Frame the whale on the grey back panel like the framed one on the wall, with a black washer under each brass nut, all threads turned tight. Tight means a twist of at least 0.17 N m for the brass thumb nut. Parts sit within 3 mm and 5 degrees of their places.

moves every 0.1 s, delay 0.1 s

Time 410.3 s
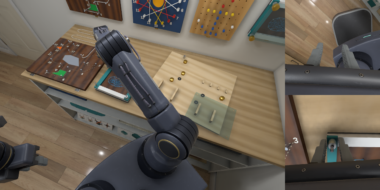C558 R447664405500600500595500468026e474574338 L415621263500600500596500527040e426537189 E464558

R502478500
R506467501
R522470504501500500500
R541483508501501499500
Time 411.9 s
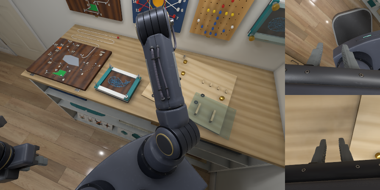C558 R519652422503600507594500466026e508561347 L415621263500600500596500527040e426537190 E464558

R557499513
R556499512502501500500
R557499513502500499500
R557499512502500499500
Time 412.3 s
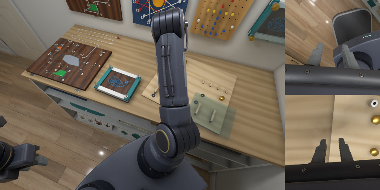C558 R543652427504599510594500465026e519565352 L415621263500600500596500527040e426537190 E464558

R555500512502501499500
R556501512e528522512
R544512509502500500500e523524512
R532525507502500500500
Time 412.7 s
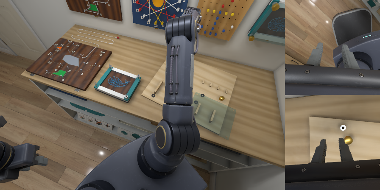C558 R564654432505599512593500464026e531573357 L415621263500600500596500527040e426537190 E464558

R516528503
R506521501
R501510499
hold
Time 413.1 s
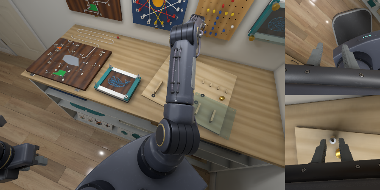C558 R569663433505599512593500464026e534579359 L415621263500600500596500527040e426537189 E464558

hold
R499498499
hold
hold
hold
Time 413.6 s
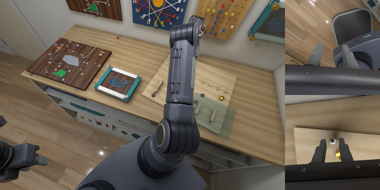C558 R569663433505599513593500464026e534579359 L415621263500600500596500527040e426537189 E464558

R499498498
hold
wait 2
R500500499
R500502499
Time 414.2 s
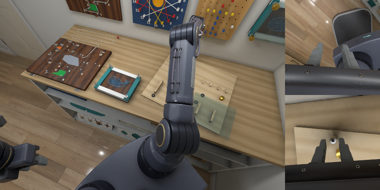C558 R568663433505599513593500464026e533579359 L415621263500600500596500527040e426537190 E464558

R500504499
R500505498
R500505498
R500504499
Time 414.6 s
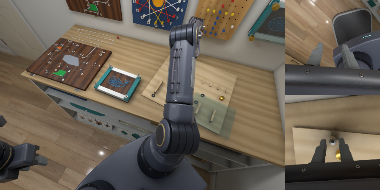C558 R569665433505599513593500464026e534580359 L415621263500600500596500527040e426537189 E464558

R500505499
R500505499
R500505499
R499504499
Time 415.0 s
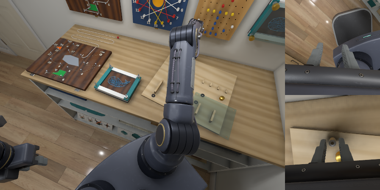C558 R569668433505599513593500464026e534581360 L415621263500600500596500527040e426537189 E464558

R499504499
R500504499
R500503499
hold
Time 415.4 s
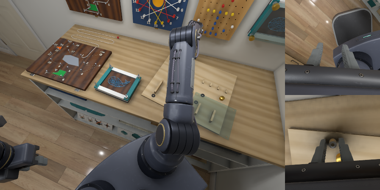C558 R569670433505599513593500464026e534582360 L415621263500600500596500527040e426537189 E464558

hold
hold
R500498499500500499483
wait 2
R500499498
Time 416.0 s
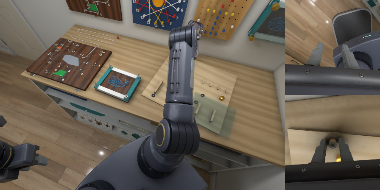C558 R568670433505599512593499464025e533582360 L415621263500600500596500527040e426537189 E464558

hold
hold
R499498499
R496497498501500500494
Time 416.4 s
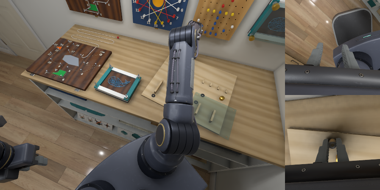C558 R568670433505599512593499464015e533582360 L415621263500600500596500527040e426537189 E464558

R490495496
R482496493
R479498491
R483501493
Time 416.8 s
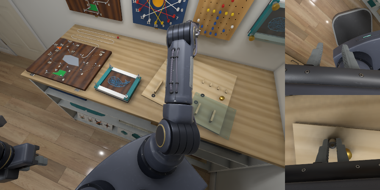C558 R562669431505599513593500464015e529577359 L415621263500600500596500527040e426537190 E464558

R491502496
hold
R499500498
hold
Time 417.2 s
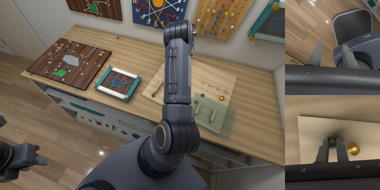C558 R560670430505599513593500464015e528576358 L415621263500600500596500527040e426537190 E464558

hold
hold
hold
hold
R501500499
hold
hold
R500500499500500500511
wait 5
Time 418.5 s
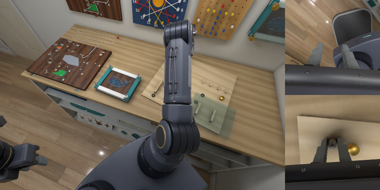C558 R560670430505599513593500464026e528576358 L415621263500600500596500527040e426537190 E464558

R500498499
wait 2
R500495499
R500491499
R500487499498500501500
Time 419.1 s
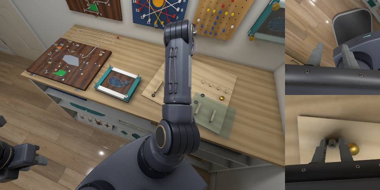C558 R560669430505599513593500464026e528576358 L415621263500600500596500527040e426537189 E464558

R500486499495500502500
R500488499493500503500
R500493499490500504500
R500497499492500503500
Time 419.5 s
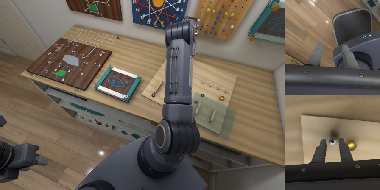C558 R560664430501600503593500464026e531580360 L415621263500600500596500527040e426537190 E464558

hold
hold
hold
hold
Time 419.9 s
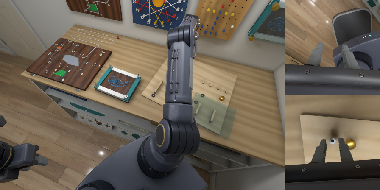C558 R560664430500600500593500464026e532582361 L415621263500600500596500527040e426537189 E464558

R500501499
R500503498
R500505498
R500505498
R500505498
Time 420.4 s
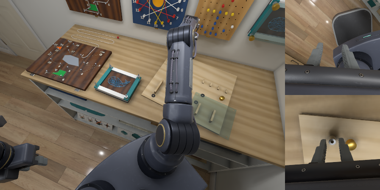C558 R560666430500600500593500464026e532583361 L415621263500600500596500527040e426537189 E464558

R500505498
R500505499
R500504499
R500504499
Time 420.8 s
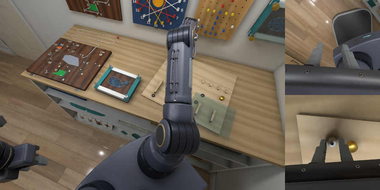C558 R560669430500600500593500464026e532584361 L415621263500600500596500527040e426537189 E464558

R500503499
hold
hold
hold
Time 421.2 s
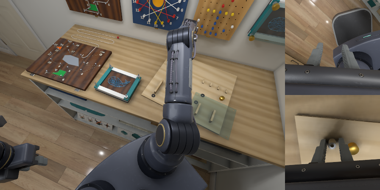C558 R560670430500600500593500464026e532584361 L415621263500600500596500527040e426537189 E464558

R500499499500500500483
hold
hold
hold
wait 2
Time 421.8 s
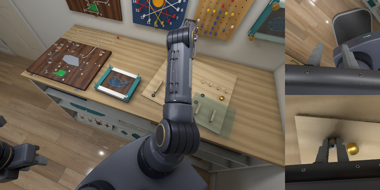C558 R560670430500600500593500464015e532584361 L415621263500600500596500527040e426537189 E464558

R499496499
R499489499500500500494
R500478499
R501465499
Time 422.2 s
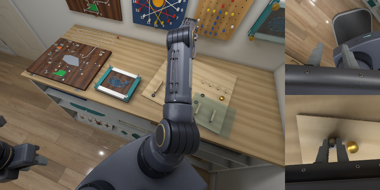C558 R560666430500600500593500464015e532583361 L415621263500600500596500527040e426537189 E464558

R494458496
R482462490
R467472484e475468485
R455486478
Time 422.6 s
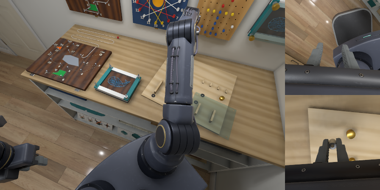C558 R553652427500600500593500464015e527571356 L414621263500600500596500527040e426537190 E464558

R449495475
R446499473
R445499473
R446499473
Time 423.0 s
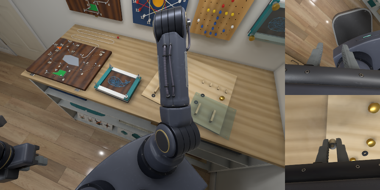C558 R531651416500600500593500464015e515559347 L415621263500600500596500527040e426537190 E464558

R447499474
R445499474e473485480
R446499474e473488480
R445499473e474490480
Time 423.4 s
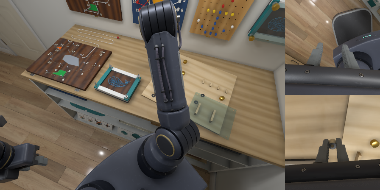C558 R509651406500600500593500464015e504553339 L415621263500600500596500527040e426537190 E464558

R445499473e476492480
R446499474e476494481
R447500474e477496482
R446500474e476498482
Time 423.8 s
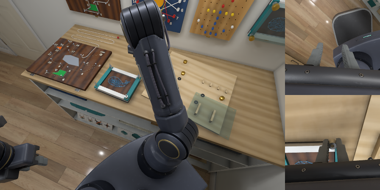C558 R487651396501600500593500464015e494550330 L415621263500600500596500527040e426537190 E464558

R446499474e476500482
R447499474e476501482
R447499474499500501500e476503482
R446499474
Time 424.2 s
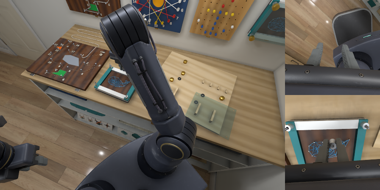C558 R465651385500600500593500464015e484550322 L415621263500600500596500527040e426537190 E464558

R446499474
R446499474
R450500475
R453502477
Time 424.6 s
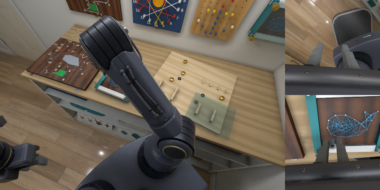C558 R442651375500600500593500464015e475553316 L415621263500600500596500527040e426537190 E464558

R462504481
R476507488
R489507494
R497504498
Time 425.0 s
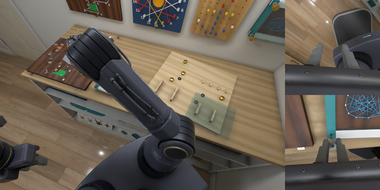C558 R431653370500600500593500464015e469557313 L415621263500600500596500527040e426537190 E464558

hold
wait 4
R502499501
hold
hold
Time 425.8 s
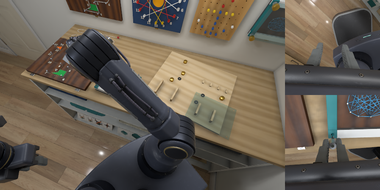C558 R431654370500600500593500464015e469557313 L415621263500600500596500527040e426537190 E464558

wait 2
R501501499
R501504499
R501506499
R501505500
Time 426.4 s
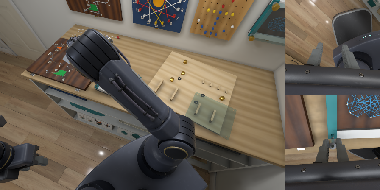C558 R431655370500600500593500464015e469557314 L415621263500600500596500527040e426537190 E464558

R501505500
R501505500
R501506499
R501506499
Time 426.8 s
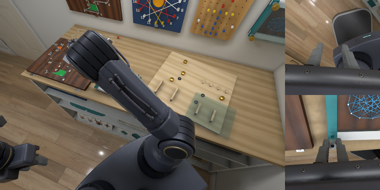C558 R431657370500600500593500464015e468558314 L415621263500600500596500527040e426537190 E464558

R501506499
R501505500
R501505500
R501505500
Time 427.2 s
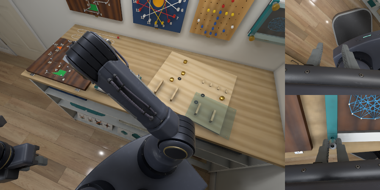C558 R431660370500600500593500464015e467559315 L415621263500600500596500527040e426537190 E464558

R502505499
R502505499
R501505500
R501506500
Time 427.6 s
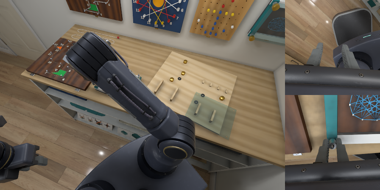C558 R431662370500600500593500464015e467560315 L415621263500600500596500527040e426537190 E464558

R501506500
hold
hold
R501500499500500500510
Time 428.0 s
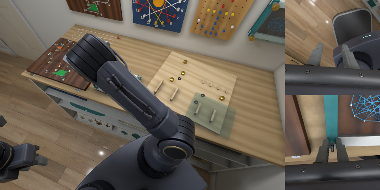C558 R431664370500600500593500464015e466561316 L415621263500600500596500527040e426537190 E464558

R501500499500500500509
hold
hold
hold
hold
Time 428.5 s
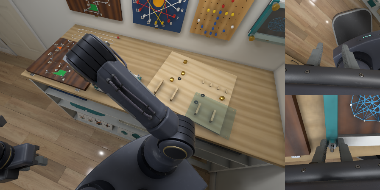C558 R431665370500600500593500464024e466561316 L415621263500600500596500527040e426537190 E464558

hold
R501495500
R501489500
R500477500
R501466500e506487490
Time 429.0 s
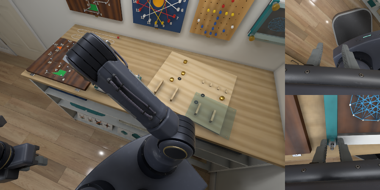C558 R431660370500600500593500464024e467559315 L415621263500600500596500527040e426537190 E464558

R511464497500503500500e511481487
R526471492500506500500
R541482488500509500500
R549492485500511500500
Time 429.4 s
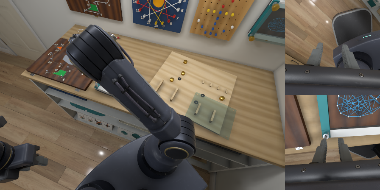C558 R440649367500600500590500457024e474550309 L415621263500600500596500527040e426537190 E464558

R554498485500512499500
R554500485500512499500
R555500484500513500500
R555500484500513500500
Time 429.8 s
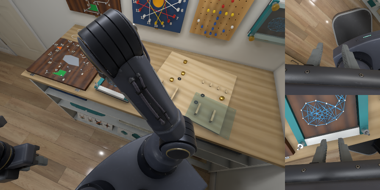C558 R462648361500600500581500442024e486541304 L415621263500600500596500527040e426537190 E464558

R555499484500512500500
R554499484500512499500
R554499484500512499500
R554500484500512499500e527490490
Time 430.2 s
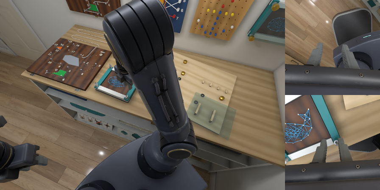C558 R484648354500600500570500429024e498534301 L415621263500600500596500527040e426537190 E464558

R554500484500512500500e527491491
R554499485500513500500e528492491
R550499486500512499500e527493492
R545499487500510499500e523495492
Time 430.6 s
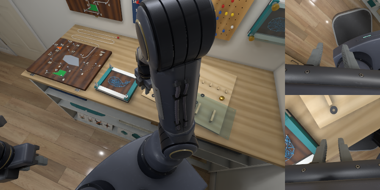C558 R505648348499600500556500417024e511530297 L415621263500600500596500527040e426537190 E464558

R534499490500507499500e516497494
R522499494500505499500
R511500497
hold
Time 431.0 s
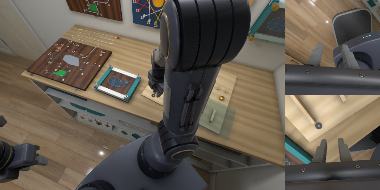C558 R515648345500600500550500413024e516529295 L415621263500600500596500527040e426537190 E464558

hold
R501499500
hold
hold
B501501495
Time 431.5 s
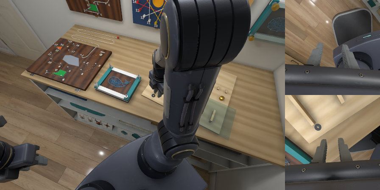C558 R516648345500600500550500413024e515529295 L415621263500600500596500527040e426537190 E464558

B504503483
B509505467
B513507452
B516509440
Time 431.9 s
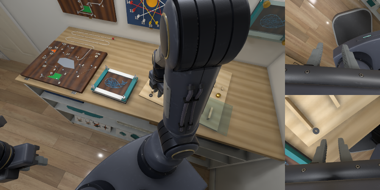C558 R516648345500600500550500413024e515529295 L414621263500600500596500527040e426537190 E464558

B518510431
B519511427
B520511426
B520511427
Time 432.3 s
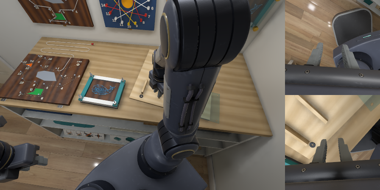C558 R516648345500600500550500413024e515529295 L414621263500600500596500527040e426537190 E464558

B517509436
B514508444
B510506458
B507504473
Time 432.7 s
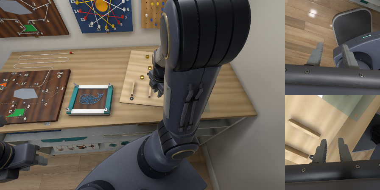C558 R516648345500600500550500413024e516529295 L415621263500600500596500527040e426537190 E464558

hold
hold
hold
hold
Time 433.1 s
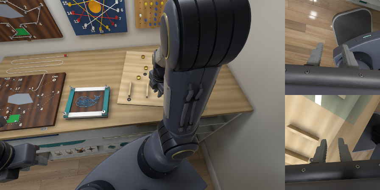C558 R516648345500600500550500413024e515529295 L415621263500600500596500527040e426537190 E464558

hold
R505500500500496500516 L505501503500502500500
R510500500500490500500 L510502508500505500500
R518501501500482500500 L520505516500510500500
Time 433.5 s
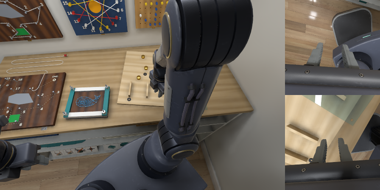C558 R518648345500600500555500417024e518529296 L416621265500600500597500524040e425536192 E464558

R524501502500476500500 L528507524500514500500
R529501503500473500500 L535510530500518500500
R530501503500471500500 L540511534500520500500
R530501503500470500500 L542512535501521500500
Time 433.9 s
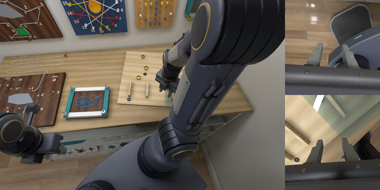C558 R528649346500600500582500443040e531530297 L430625276500600499600500501040e419533207 E464558

R529501502500470500500 L542512536501521499500
R530500502500470499500 L543511537501522499500
R529501502500470499500 L542511536500522500500
R530501502500470500500 L542512536500522500500
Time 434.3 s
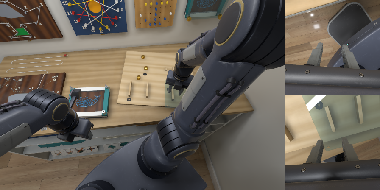C558 R540650347500600500598500482040e539531297 L447630291500600499595500470040e417532231 E464558

R530501502500470500500 L543512537501521499500
R529500502500471500500 L542511536501521499500
R529500502501470499500 L541511535501522500500
R529501502501470499500 L541511535501521500500
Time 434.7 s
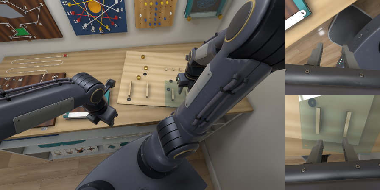C558 R552650349500600500597500524040e543532298 L465635306500600499582500443040e422536254 E464558

R530500502500469499500 L542512536501521500500
R530500501500470500500 L542512536501521499500
R530500501500470500500 L542511536500522499500
R529501501500470500500 L541511536500522500500
